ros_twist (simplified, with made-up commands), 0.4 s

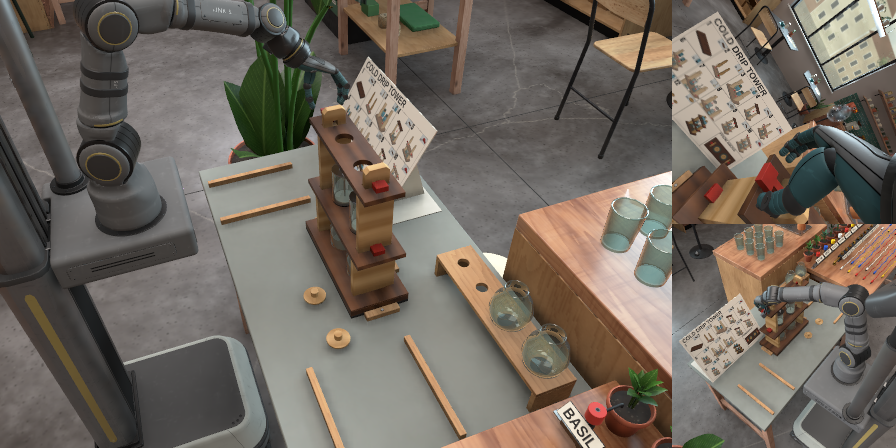R 524 43 362, 1 -23 -97, 100 -4 2, 51, tips 13 8 104, 17 71 105, 4 71 105. Base. Camera 173 -1024 1011, 24 70 -67, 94 -34 -3

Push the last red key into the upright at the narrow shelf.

twist: {linear: {x: -0.001, y: 0.003, z: 0.033}, angular: {x: 0.05, y: -0.20, z: -0.63}}
gripper: {position: 0.081}
thumb: {thumb_x: 0.000, thumb_y: -0.023, thumb_z: -0.001}
index: {index_x: 0.000, index_y: 0.025, index_z: -0.001}
middle: {middle_x: 0.000, middle_y: 0.023, middle_z: 0.000}
cmd_vel: {linear: {x: 0.000, y: 0.000}, angular: {z: 0.000}}
